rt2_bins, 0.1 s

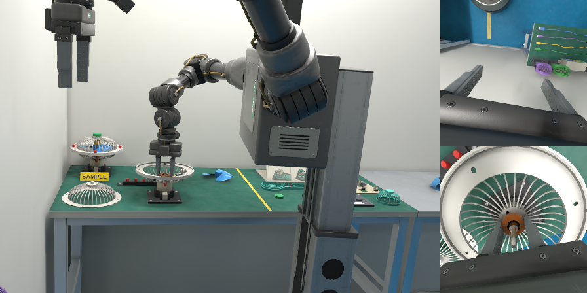R 365 -400 890, 0 0 -100, -99 14 0, 38. L 497 392 1292, 0 0 -100, 0 100 0, 110. Base. Camera 300 1204 1368, -8 -97 -22, -100 6 7

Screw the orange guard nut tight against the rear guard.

0 128 128 128 129 128 82 189 128 128 128 128 128 128 0 128 128 128
